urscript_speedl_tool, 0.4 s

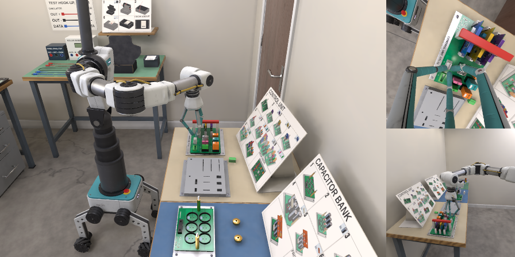R 2 733 1193, 6 100 1, 99 -6 -14, 10, tips 0 -17 196, 7 2 198, -9 2 199. Base. Camera 799, -1 51 86, 100 2 0

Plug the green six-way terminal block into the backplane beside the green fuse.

speedl(in_tool([-0.008, 0.014, -0.023, 0.05, 0.15, 1.03]), a=5)
rq_move(216)
set_thumb([0.000, -0.006, 0.007])
set_index([0.019, 0.016, 0.002])
set_middle([-0.016, 0.016, 0.000])
set_base([0.000, 0.000, 0.000])
